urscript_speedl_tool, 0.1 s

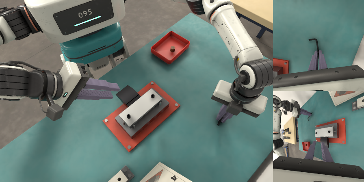R -106 491 284, 64 71 30, -64 70 -31, 26. L 255 639 251, 0 100 0, 87 0 -50, 6. Base. Camera 655, -6 87 50, 100 6 0

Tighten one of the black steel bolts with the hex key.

speedl(in_tool([0.000, 0.000, 0.000, 0.00, 0.00, 0.00]), a=5) # right
rq_move(204) # right
speedl(in_tool([-0.004, -0.071, -0.109, 0.01, 0.01, 0.43]), a=5) # left
rq_move(255) # left
set_base([0.000, 0.000, 0.00])
